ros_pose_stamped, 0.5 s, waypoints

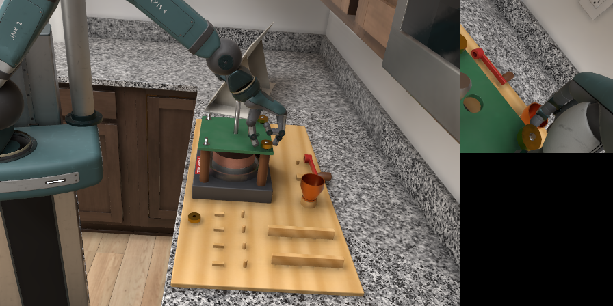R 153 580 1088, 4 1 -100, 13 99 2, 20, tips 16 23 124, 16 72 126, 7 44 74. Base. Camera 980 179 1556, -82 31 -49, 31 95 8
pose: {position: {x: 0.1526, y: 0.5798, z: 1.0876}, orientation: {x: 0.066, y: 0.998, z: 0.009, w: 0.020}}
gripper: {position: 0.0200}
thumb: {thumb_x: 0.0155, thumb_y: 0.0227, thumb_z: 0.1244}
index: {index_x: 0.0156, index_y: 0.0716, index_z: 0.1256}
middle: {middle_x: 0.0066, middle_y: 0.0437, middle_z: 0.0744}
base: {forward: 0.0000, left: 0.0000, turn_left: 0.000}

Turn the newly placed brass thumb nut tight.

pose: {position: {x: 0.1527, y: 0.5810, z: 1.0874}, orientation: {x: -0.167, y: 0.961, z: 0.056, w: 0.212}}
gripper: {position: 0.0195}
thumb: {thumb_x: 0.0161, thumb_y: 0.0225, thumb_z: 0.1244}
index: {index_x: 0.0149, index_y: 0.0703, index_z: 0.1256}
middle: {middle_x: 0.0066, middle_y: 0.0437, middle_z: 0.0745}
base: {forward: 0.0002, left: 0.0000, turn_left: -0.001}
